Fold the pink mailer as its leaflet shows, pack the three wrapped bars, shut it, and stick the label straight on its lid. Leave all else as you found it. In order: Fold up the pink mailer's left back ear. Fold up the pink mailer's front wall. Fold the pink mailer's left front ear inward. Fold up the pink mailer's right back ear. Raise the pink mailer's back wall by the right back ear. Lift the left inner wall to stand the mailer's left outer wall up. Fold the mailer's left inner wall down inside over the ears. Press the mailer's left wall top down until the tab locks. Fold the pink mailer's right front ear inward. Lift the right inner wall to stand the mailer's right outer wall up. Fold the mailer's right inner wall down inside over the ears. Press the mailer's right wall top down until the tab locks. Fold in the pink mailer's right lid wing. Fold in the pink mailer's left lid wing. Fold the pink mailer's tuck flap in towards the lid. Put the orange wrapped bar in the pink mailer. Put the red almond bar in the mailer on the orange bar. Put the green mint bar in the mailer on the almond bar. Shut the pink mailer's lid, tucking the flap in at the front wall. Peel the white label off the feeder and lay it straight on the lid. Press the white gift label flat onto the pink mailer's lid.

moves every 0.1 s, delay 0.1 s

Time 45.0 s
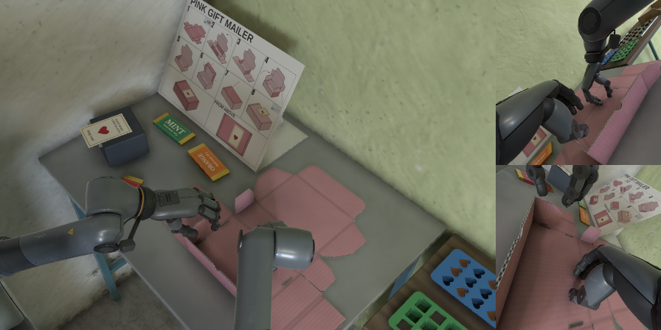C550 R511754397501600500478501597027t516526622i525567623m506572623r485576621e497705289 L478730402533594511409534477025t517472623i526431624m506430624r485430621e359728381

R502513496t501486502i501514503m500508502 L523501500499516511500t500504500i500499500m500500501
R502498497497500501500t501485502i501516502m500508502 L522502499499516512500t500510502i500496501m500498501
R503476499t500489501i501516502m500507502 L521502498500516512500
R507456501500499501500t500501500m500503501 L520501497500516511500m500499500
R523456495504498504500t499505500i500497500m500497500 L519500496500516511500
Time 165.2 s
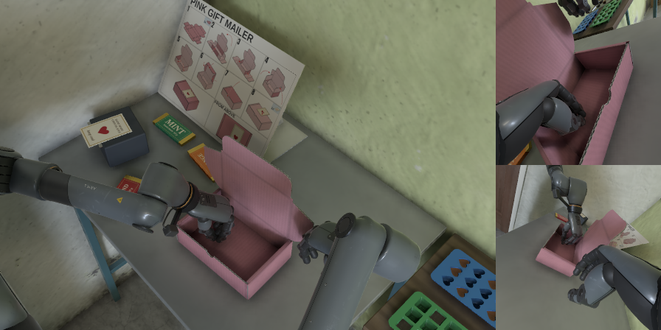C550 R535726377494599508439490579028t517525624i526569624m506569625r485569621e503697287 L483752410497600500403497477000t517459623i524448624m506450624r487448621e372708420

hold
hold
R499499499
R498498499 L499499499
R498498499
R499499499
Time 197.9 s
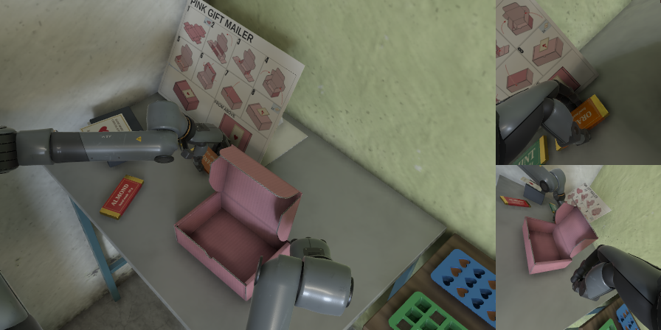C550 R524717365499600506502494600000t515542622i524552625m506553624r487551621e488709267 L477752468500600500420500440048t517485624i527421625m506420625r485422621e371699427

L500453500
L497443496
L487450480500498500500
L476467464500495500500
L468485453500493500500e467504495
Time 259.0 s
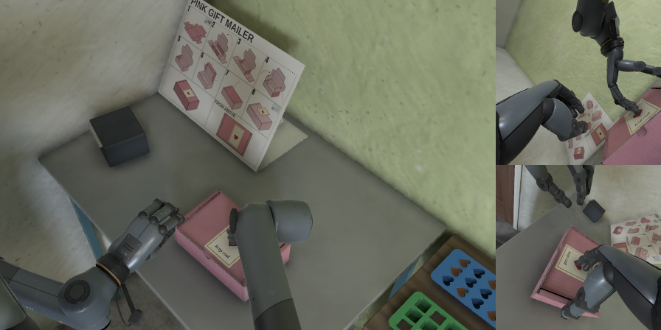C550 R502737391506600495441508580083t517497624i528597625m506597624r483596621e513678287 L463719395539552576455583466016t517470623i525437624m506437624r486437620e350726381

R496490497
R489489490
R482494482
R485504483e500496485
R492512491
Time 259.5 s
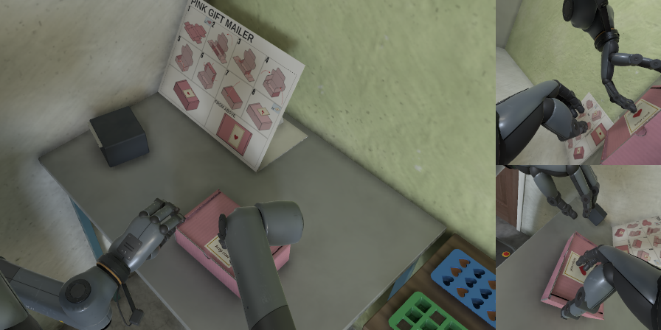C550 R497734385507600493441509580084t517497624i528597625m506597625r483596621e513676281 L463719395539552576455583466016t517470623i525437624m506437624r486437620e350726381

R498515497
R500514499
R500506499
R501498499
R505490500
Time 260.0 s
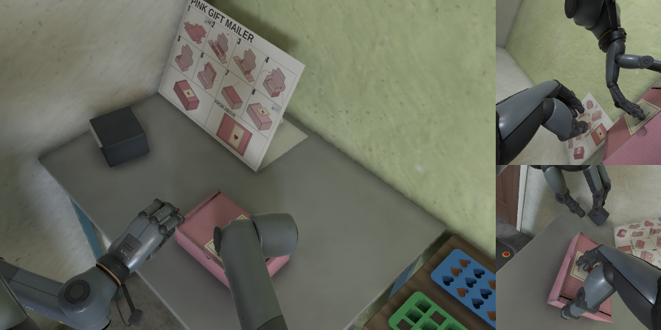C550 R496737384506600494441508580084t517497624i528597625m506597624r483596621e513677280 L463719395539552576455583466016t517470623i525437624m506437624r486437620e351726381

R511482500
R519483489
R526491477
R523503477
R515512485
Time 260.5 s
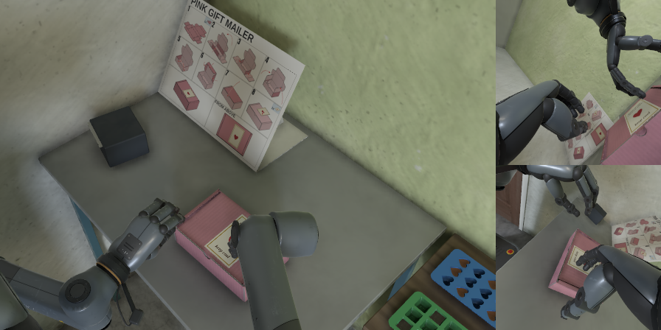C550 R506732377507600494441509580084t517497624i528597625m506597625r483596621e513672274 L464719395539552576455583466016t517470623i525437624m506437624r486437620e350726381

R507514494
R501512499
R499510500
R500510499
R501509499
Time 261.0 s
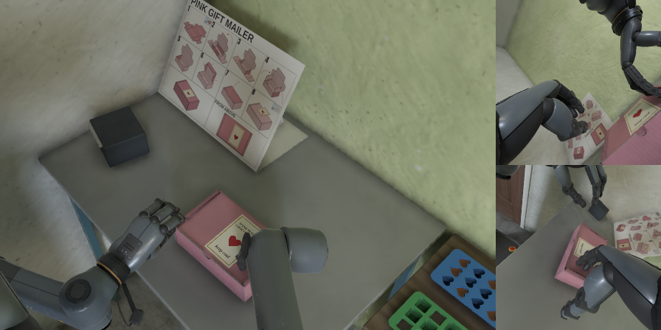C550 R507737376507600494441509580083t517497624i528597625m506597624r483596621e513674273 L463719395539552576455583466016t517470623i525437624m506437624r486437620e351726381

hold
Rm500500501
hold
R501506498
R501497498m500501502
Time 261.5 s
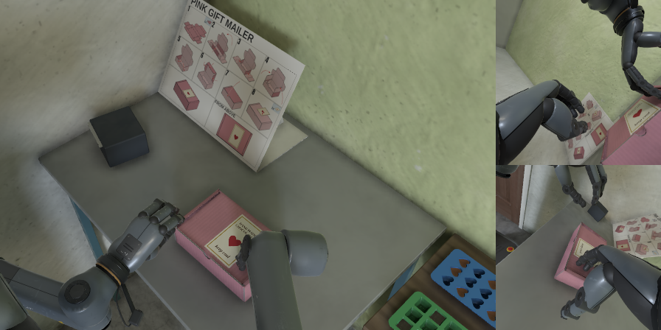C550 R507738376506600496440507580083t517497624i528597625m506596624r483596621e512674273 L463719395539552576455583466016t517470623i525437624m506437624r486437620e351726381

R502485499m500501502
R509470496
R519460489m500500499
R530461481e501474486
R537468476
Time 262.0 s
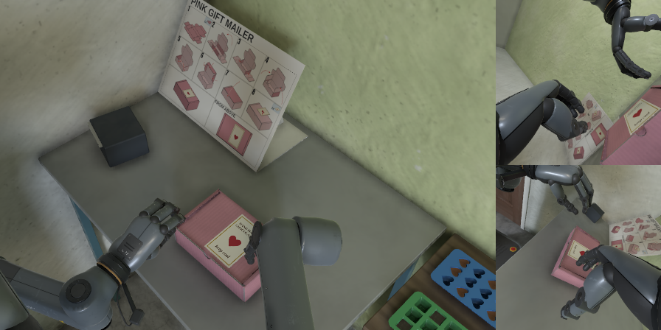C550 R515723371507600494441509580084t517497624i528597625m506597625r483596621e513666269 L463719395539552576455583466016t517470623i525437624m506437624r486437620e351726381

R530480481
R515492491
R504498498
hold
hold
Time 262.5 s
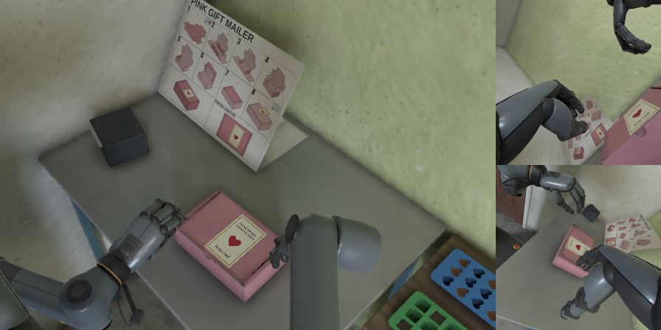C550 R523717366507600494441509580084t517497624i528597625m506597624r483596621e513662266 L464719395539552576455583466016t517470623i525437624m506437624r486437620e351726381

hold
hold
hold
hold
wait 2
R500501500 L493494507t500505500i501494500m500495500r500495500
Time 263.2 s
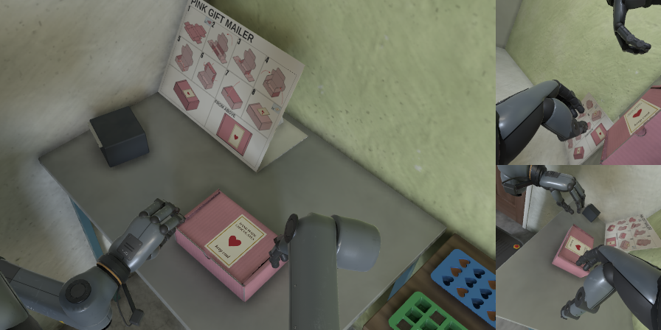C550 R523717366507600493441509580084t517497624i528597625m506597624r483596621e513662266 L464719395539552576455583466016t517470623i525437624m506437624r486437620e351726381

L484487516t500511500i501489500m500489500r499490500e484493512
L473480526t500516500i502484500m500484500r499486501e473487518
L468476530t500518500i502482500m500483500r498482500e467483519
L477482522t500514500m500487500r499487500
L490492510i501492500r499491500
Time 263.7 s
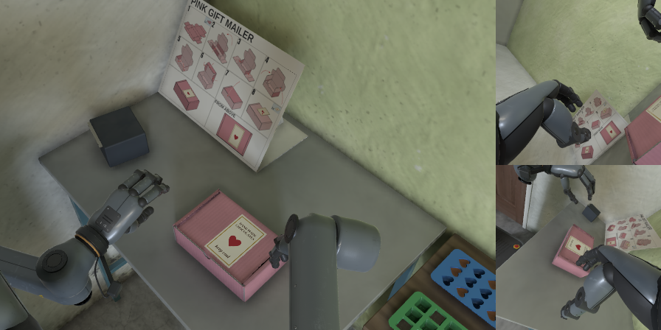C550 R523717366507600493441509580084t517497624i528597625m506597624r483596621e513662266 L451709406539553575455583466055t517489623i527417624m506417624r484417621e338720389

L498498502
hold
hold
R499499500
hold
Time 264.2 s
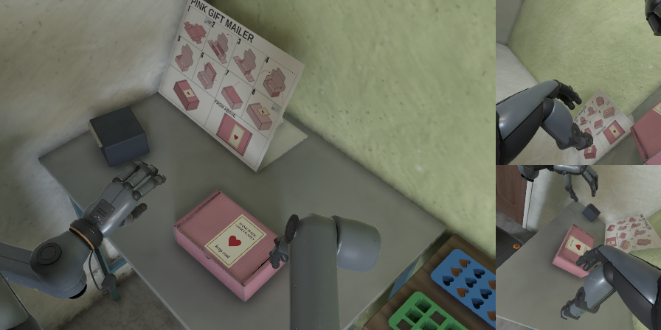C550 R523718366507600493441509580084t517497624i528597625m506597624r483596621e513662266 L451709407539552576455583466062t517493623i527414624m506414624r484414621e337719389

hold
L500499499
L499499499
hold
hold
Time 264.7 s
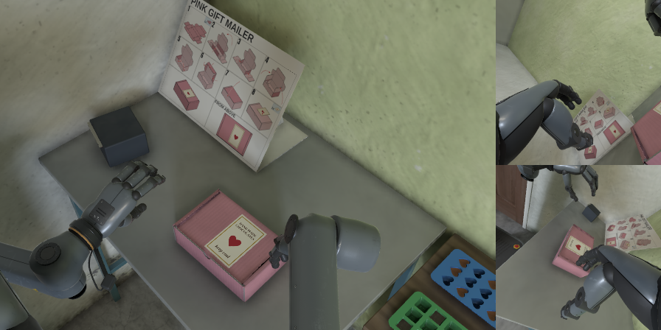C550 R523717366507600493441509580084t517497624i528597625m506597624r483596621e513662266 L451709407539552576455583466062t517493623i527414624m506414624r484414621e337719389

L500500499
hold
L500500500
hold
hold
hold
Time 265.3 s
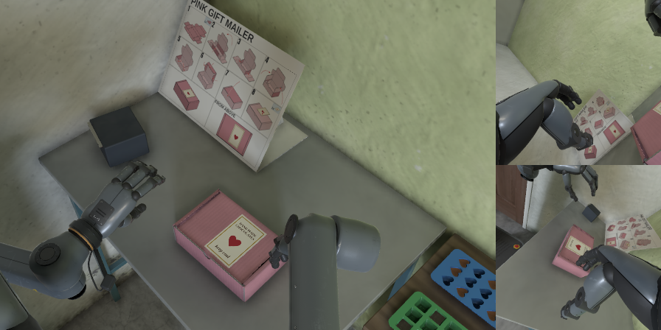C550 R523717366507600493441509580084t517497624i528597625m506597624r483596621e513662266 L451709406539552576455583466062t517493623i527414624m506414624r484414621e337719389

hold
hold
hold
hold
hold
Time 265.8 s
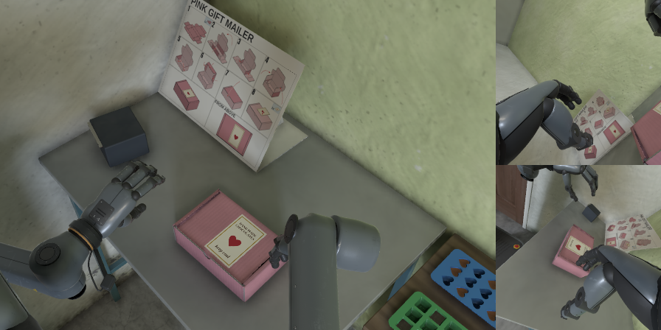C550 R523717366507600493441509580084t517497624i528597625m506597624r483596621e513662266 L451709407539552576455583466062t517493623i527414624m506414624r484414621e337719389

done
